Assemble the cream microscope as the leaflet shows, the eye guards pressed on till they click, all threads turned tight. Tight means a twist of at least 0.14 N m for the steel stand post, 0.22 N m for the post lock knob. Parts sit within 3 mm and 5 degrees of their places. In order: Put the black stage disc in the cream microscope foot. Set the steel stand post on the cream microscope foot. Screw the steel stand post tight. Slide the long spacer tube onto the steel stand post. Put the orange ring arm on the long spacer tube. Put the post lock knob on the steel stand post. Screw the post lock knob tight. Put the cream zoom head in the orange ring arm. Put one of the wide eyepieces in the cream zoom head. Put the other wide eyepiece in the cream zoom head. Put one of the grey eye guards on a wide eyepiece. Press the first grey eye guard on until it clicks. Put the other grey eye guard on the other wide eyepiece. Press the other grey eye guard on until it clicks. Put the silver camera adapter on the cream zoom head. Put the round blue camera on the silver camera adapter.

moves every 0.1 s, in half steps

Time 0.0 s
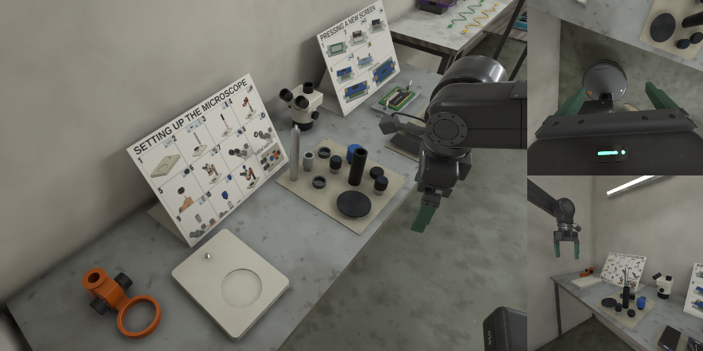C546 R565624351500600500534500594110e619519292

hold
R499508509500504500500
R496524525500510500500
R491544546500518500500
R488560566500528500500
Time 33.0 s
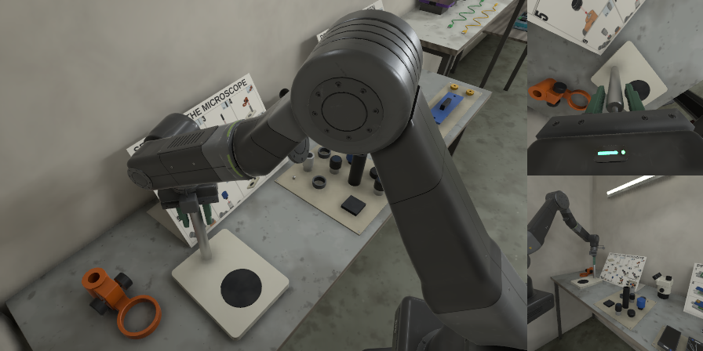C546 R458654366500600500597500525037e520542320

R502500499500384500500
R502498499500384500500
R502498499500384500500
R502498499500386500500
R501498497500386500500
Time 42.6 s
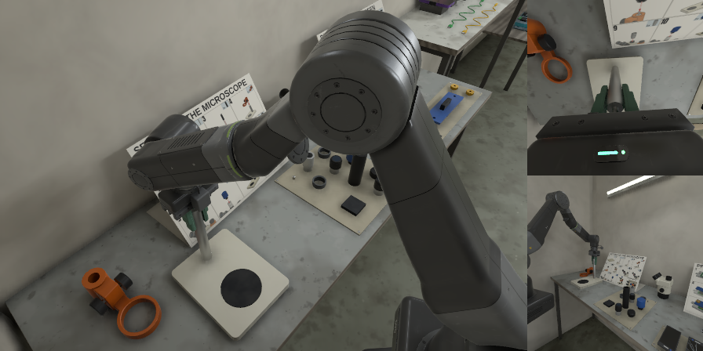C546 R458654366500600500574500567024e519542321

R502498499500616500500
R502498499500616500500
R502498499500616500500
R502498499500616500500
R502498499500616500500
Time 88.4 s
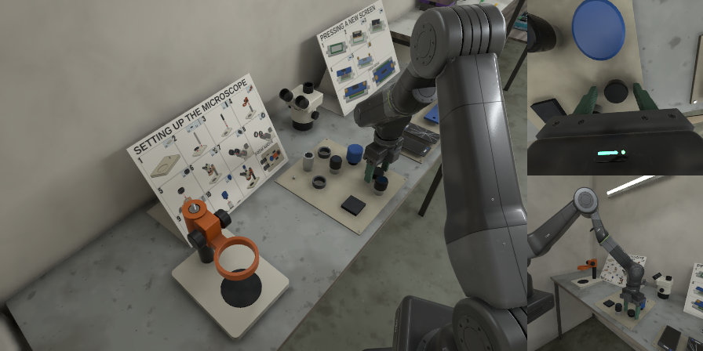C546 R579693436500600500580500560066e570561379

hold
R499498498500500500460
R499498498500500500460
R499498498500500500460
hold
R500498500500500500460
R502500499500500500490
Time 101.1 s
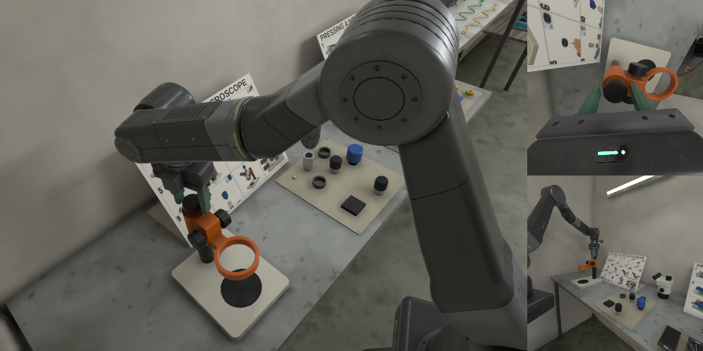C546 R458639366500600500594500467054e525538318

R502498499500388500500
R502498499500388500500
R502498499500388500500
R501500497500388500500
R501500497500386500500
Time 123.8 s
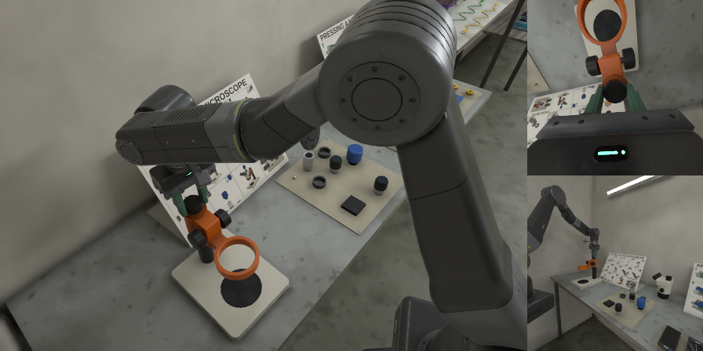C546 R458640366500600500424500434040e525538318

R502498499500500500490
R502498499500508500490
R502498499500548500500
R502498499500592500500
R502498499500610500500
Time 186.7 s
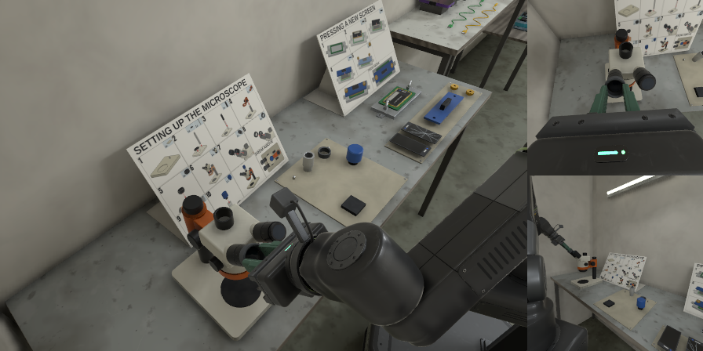C546 R492620323449570550569499573027e593532326

hold
R511488496
R523476487
R535472492497500499500
R544480505497500497500
R559498534494500496500
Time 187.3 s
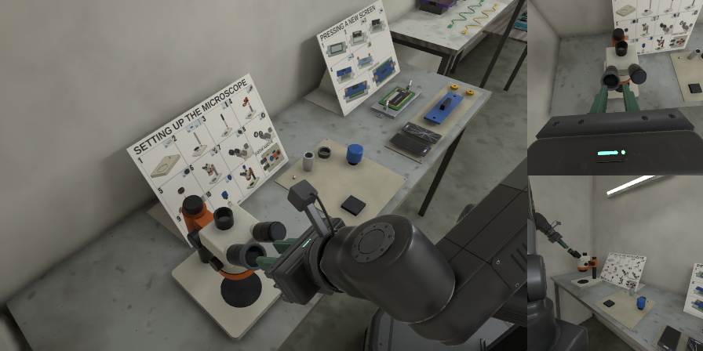C546 R499615321449571549569499573027e599528328

R568514559494500494500
R573528578493500492500
R572538587490500489539
R565544593490500489500
R559544598490500489500
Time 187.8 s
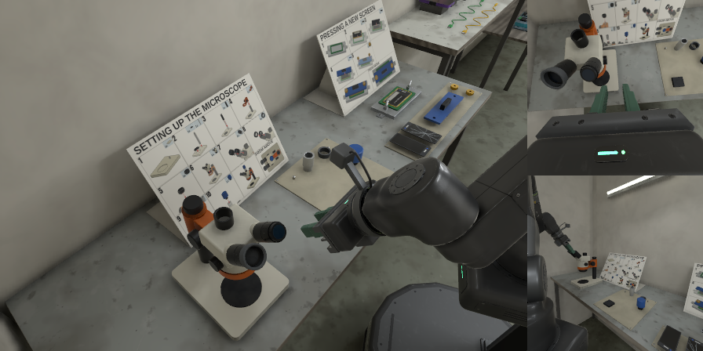C546 R517623342455579542568500573027e612522341

R552546603489500487500
R546546605488502485500
R538546605487502488500
R531546606487500488500
R528544607488500485500
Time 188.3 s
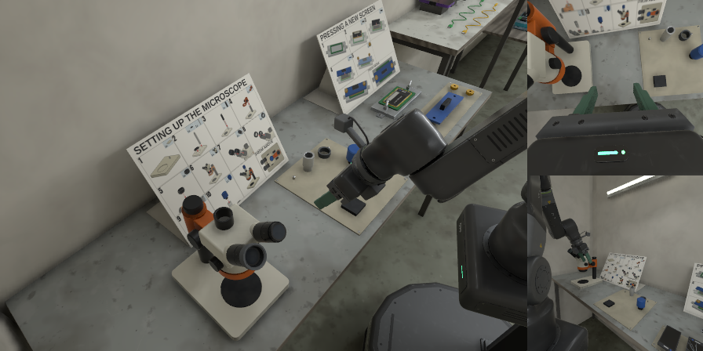C546 R529637371465588532568500573066e614521350

R522544609488500485500
R518544610488500485500
R516544611488500485500
R514544610489500487500
R514544610489500487500
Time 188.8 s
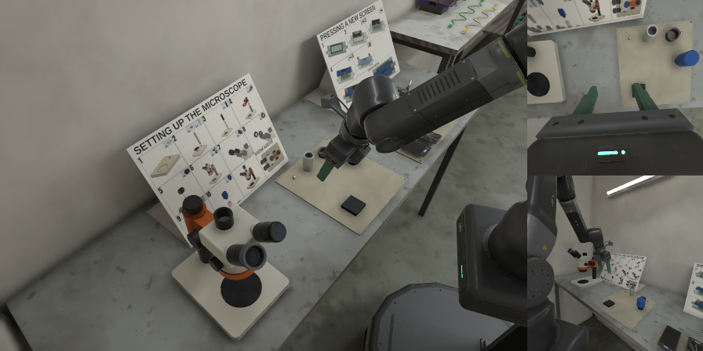C546 R535649401478595521568500573066e602525361

R514544610488500485500
R514544610488502485500
R514544610489502487500
R516544609490500489500
R515546607492500488500
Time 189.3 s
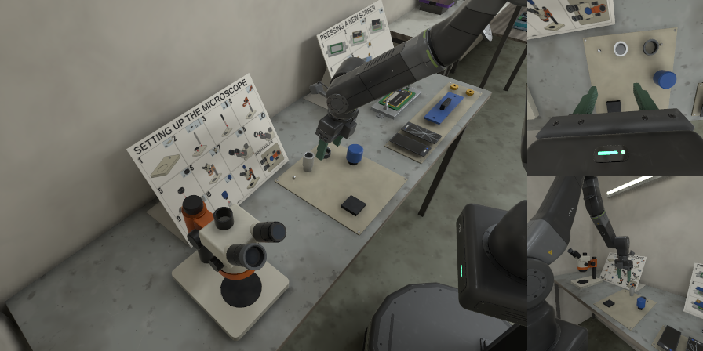C546 R538662432489599509568501573066e588535382

R514548605492500488500
R515554601492500490500
R514556593493500492500
R510552569495500493500
R507546544496500495500
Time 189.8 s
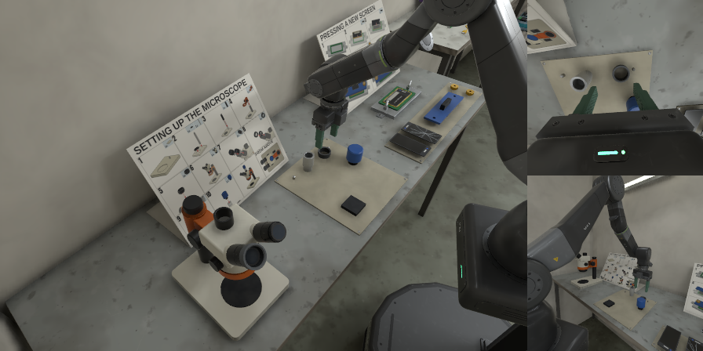C546 R542677458499600501568500573066e579551404

R506532521
R502518506
R500506500502500499500
hold
hold
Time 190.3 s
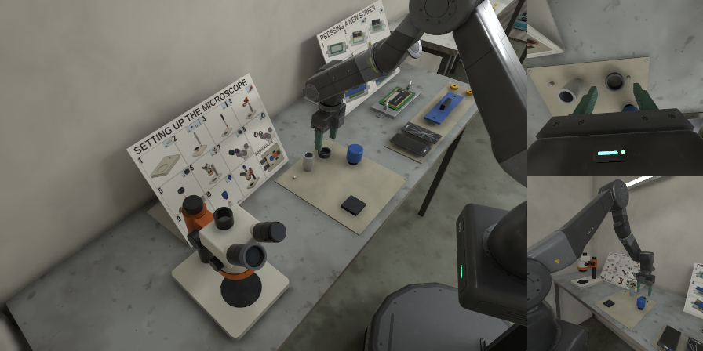C546 R542682461500600500568500573066e577555408

hold
hold
hold
R500498494
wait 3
R501516497
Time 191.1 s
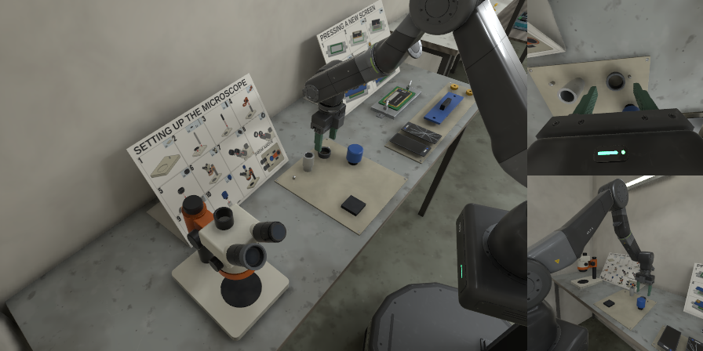C546 R542682461500600500568500573066e577555408

R501534497
R501538497
R502534499
R502528499
R501522497
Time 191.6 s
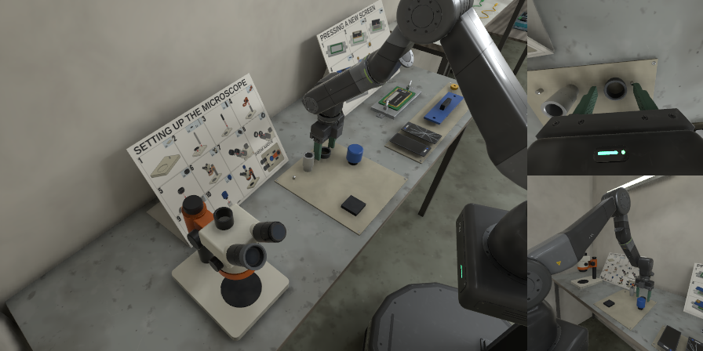C546 R542691461500600500568500573066e573561411

R501498497
hold
hold
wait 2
R499492498
R499486498500506500500
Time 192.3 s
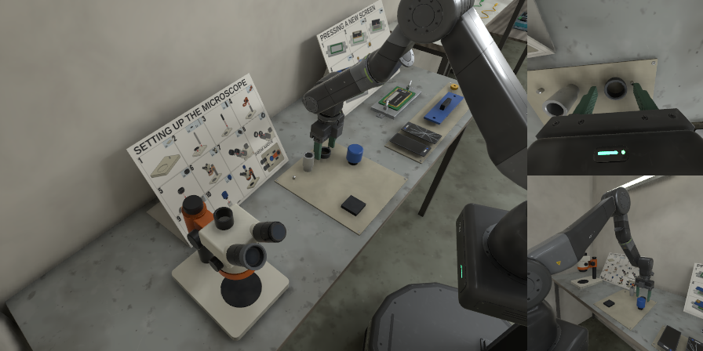C546 R542690461500600500569500573066e574560411

R499488498500532500500
R502494499500560500500
R502498499500574500500
R501500497500576500500
R501500497500574500500
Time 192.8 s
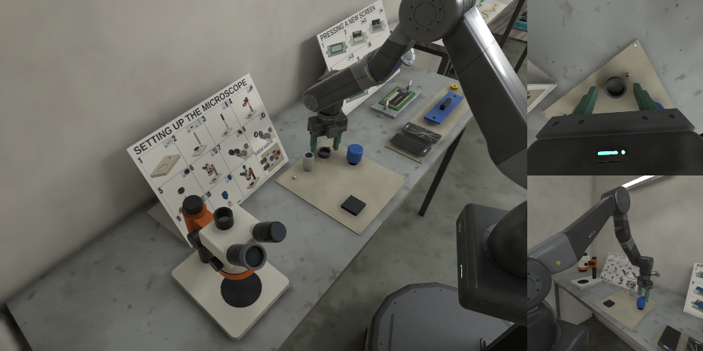C546 R542689461500600500598500521066e574560410

R501498497500570500500
R501498497500544500500
hold
hold
hold
R502512499
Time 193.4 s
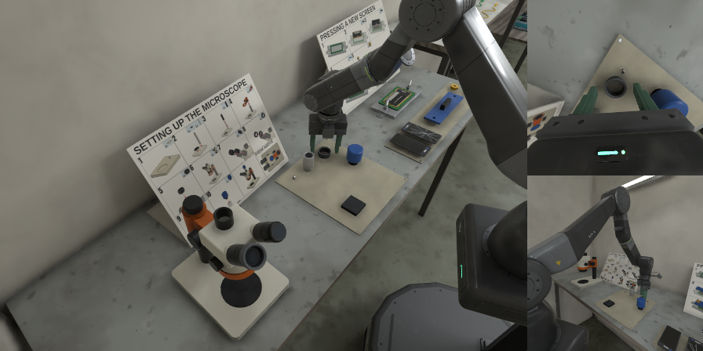C546 R542689461500600500600500495066e574560410

R502524499503500501460
R501518497502500499460
R501504497500500500460
hold
hold
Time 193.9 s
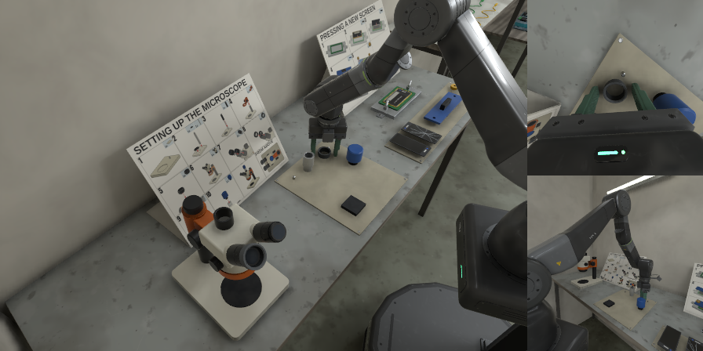C546 R542693461500600500600500495049e573562411

R499498498500500500460
R499498498500500500490
R501498497500500500490
R501498497500500500490
hold
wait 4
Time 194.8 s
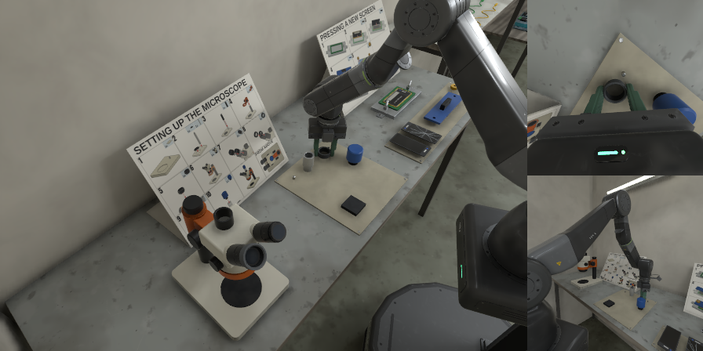C546 R542693461500600500600500495040e573562411

R501476497503500501500
R500450494503498501500
R496428478503494503500
R491418458506490506500
R486414433509486507500
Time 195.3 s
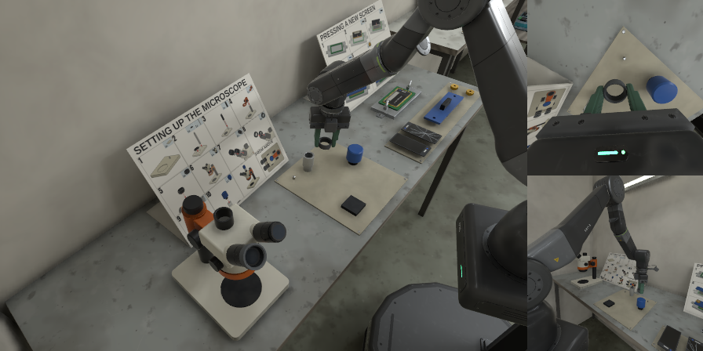C546 R541677455496600504600504500040e578551403

R484418414510484509500
R480426403512484510500
R478434397512484510500
R477442395512482510500
R477446394514480510500
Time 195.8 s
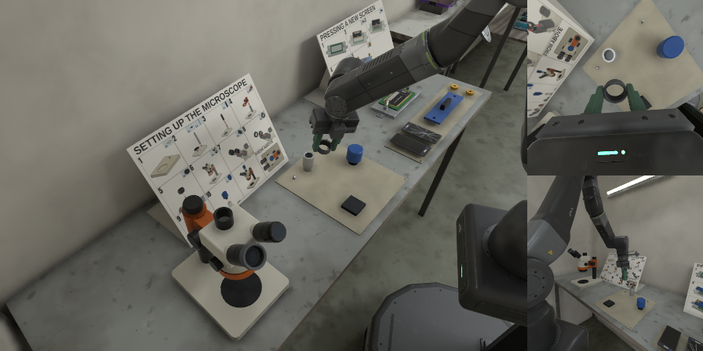C546 R535658427485598515598512518040e588534379

R477446394517480511500
R477446394517480511500
R479446393516478509500
R478448391518478508500
R478448391520480510500
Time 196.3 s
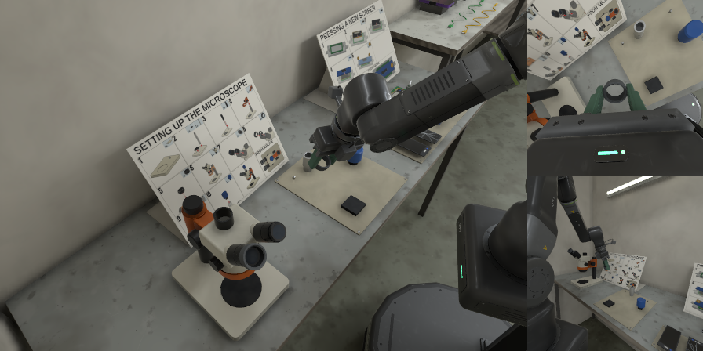C546 R528643397473592528591515539040e602525360

R477448394520480510500
R477446394518480508500
R477446394520480508500
R475446394520482508500
R475448394519482506500
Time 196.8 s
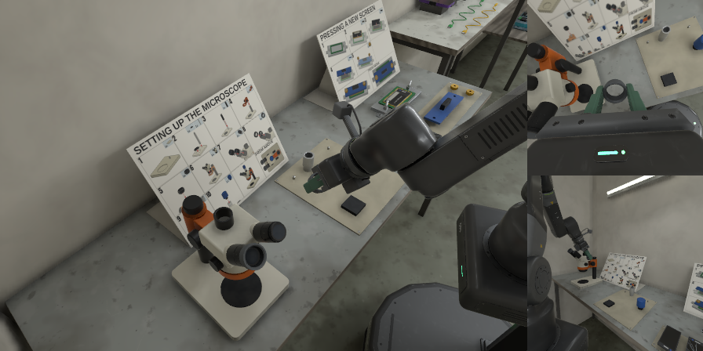C546 R521629367460583539581512558040e613521349

R475448394520484503500
R475448394520486503500
R471452396518486504500
R468458399516488503500
R464472417513490502500
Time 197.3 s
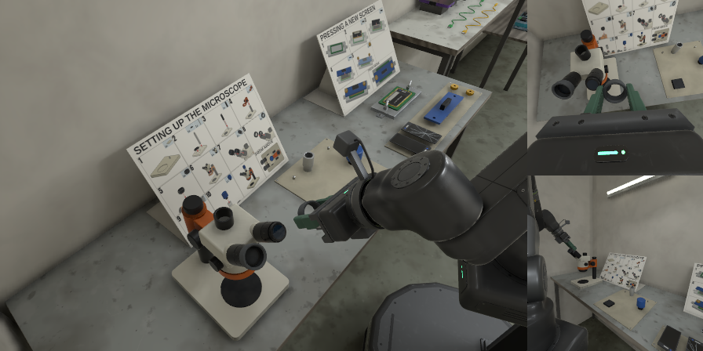C546 R513616339452574547572503569040e612522340

R463486439510492503500
R463504469507494502500
R467518491504496501500
R474520505503498501500
R486516509
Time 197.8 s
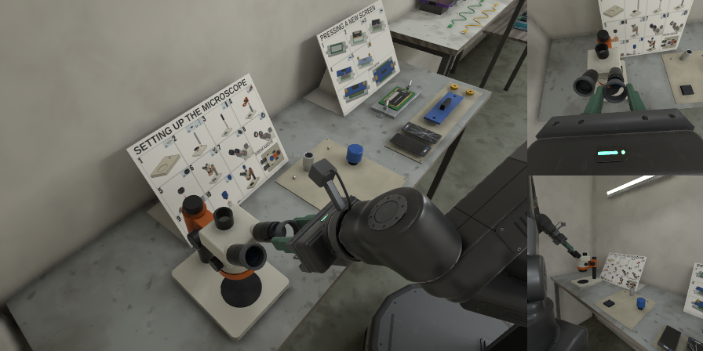C546 R504618333449571549570500572040e603526333

R496508508
hold
hold
hold
R501498502
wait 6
R504500505
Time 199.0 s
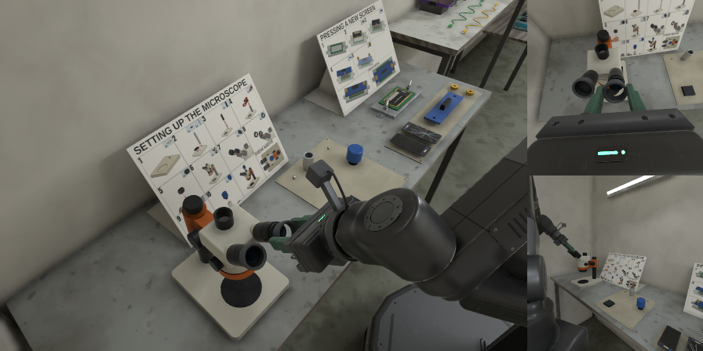C546 R504619333449571549569500572040e602526333

hold
hold
hold
R497504510
R493510515
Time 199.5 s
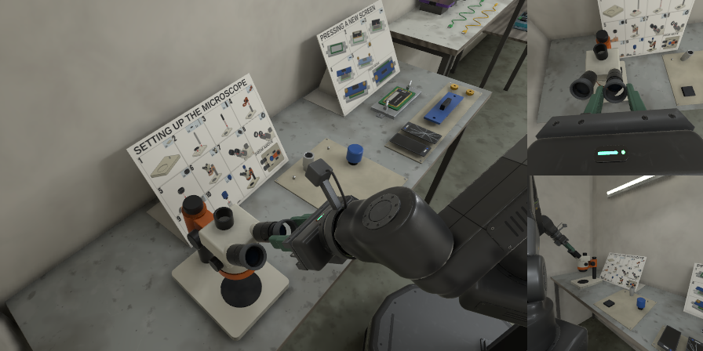C546 R503620335449571549570500572040e602526334

R492512513
R494508508
R496506508
R496506508
R496506506
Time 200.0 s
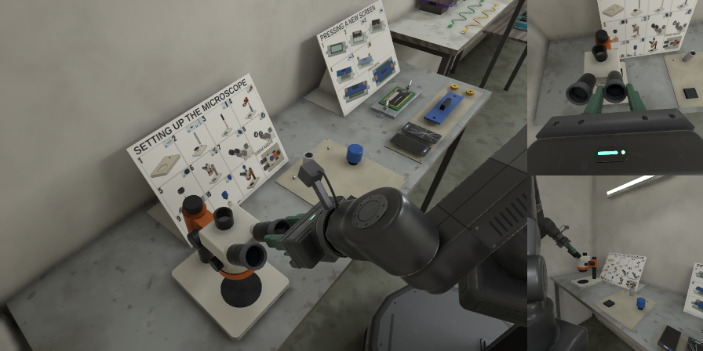C546 R501622336449570549569500572040e600527334

R498506505
R496506506
hold
hold
R499504503
R499502503500500500512
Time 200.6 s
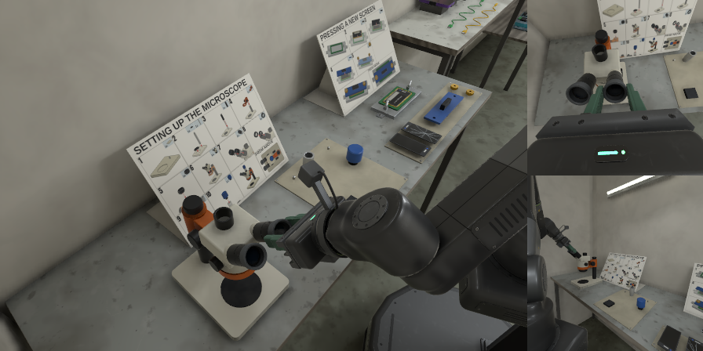C546 R501622336449570549569500572040e599527334

hold
hold
hold
R501500502
hold
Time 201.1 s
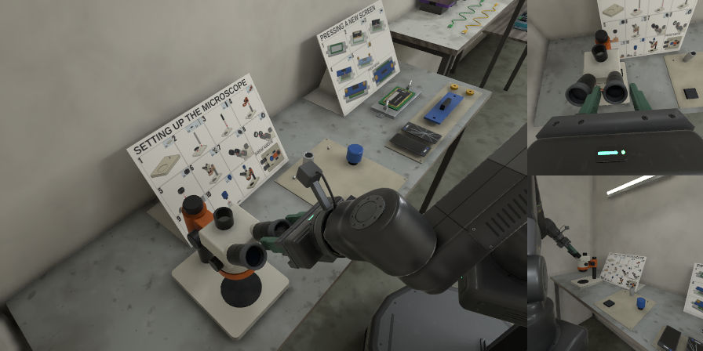C546 R501623337449570549569500572052e599527334

hold
hold
R509488495
R515478488
R519478487
R516482490
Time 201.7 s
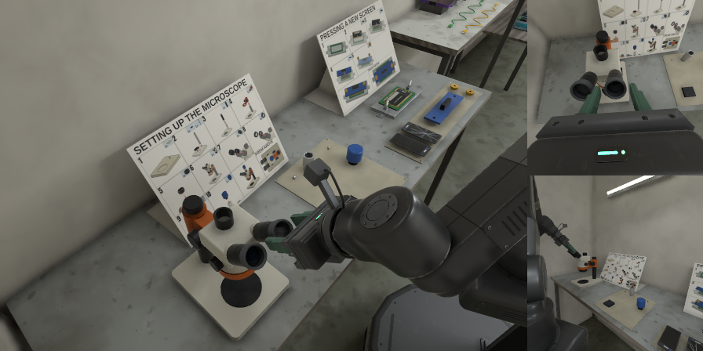C546 R503619334449570549569500572052e602526334

R509490495
hold
hold
R501498502500500500474
hold
hold
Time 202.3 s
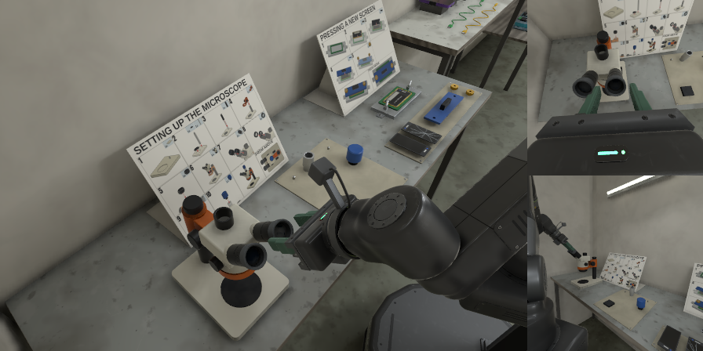C546 R504618333449570549569500572052e603526334

hold
hold
hold
R501500504
R499504504
R496506508
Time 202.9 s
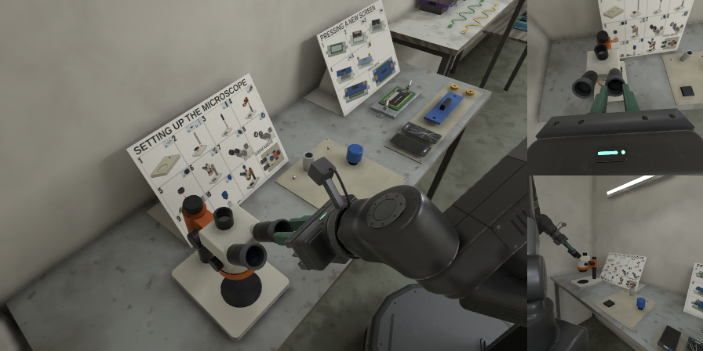C546 R504619334449570549569500572026e603526334

R494508508
R496506508
R498504505
hold
hold
R496508506
